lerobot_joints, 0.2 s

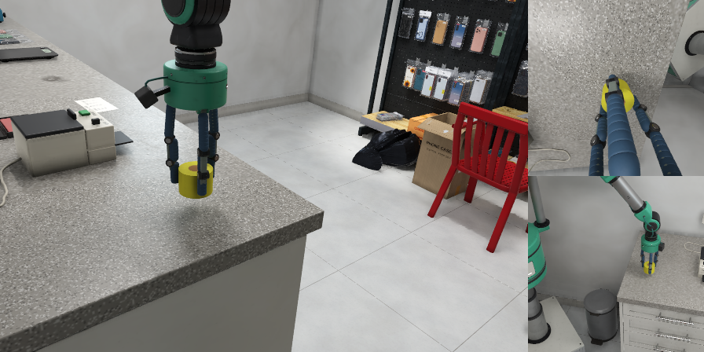R joints -56 31 32 80 0 37 56, 445 624 62, 0 0 -100, 0 -100 0, 58. Torso joints 278. Camera -241 453 422, 89 7 -45, 11 -99 7
{"j1.pos": -56.3, "j2.pos": 31.2, "j3.pos": 31.6, "j4.pos": 80.3, "j5.pos": 0.3, "j6.pos": 37.2, "j7.pos": 56.0, "grip.pos": 45, "t1.pos": 278.3}

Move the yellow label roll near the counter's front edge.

{"j1.pos": -52.9, "j2.pos": 32.8, "j3.pos": 30.7, "j4.pos": 78.2, "j5.pos": -0.1, "j6.pos": 38.5, "j7.pos": 53.0, "grip.pos": 38, "t1.pos": 278.4}
